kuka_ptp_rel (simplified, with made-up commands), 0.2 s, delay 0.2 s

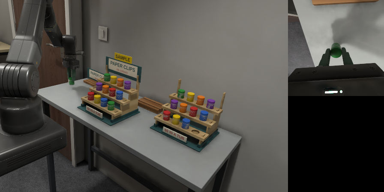R joints -45 52 74 0 53 44, 508 362 890, 0 0 -100, 2 -100 0, 32. Torso joints 486. Base. Camera -241 -808 1358, 73 57 -38, 64 -76 9

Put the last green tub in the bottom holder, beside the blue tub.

PTP_REL {A1 2.08, A2 -5.34, A3 5.15, A4 -0.01, A5 0.20, A6 -2.08}
GRIP(27.9)
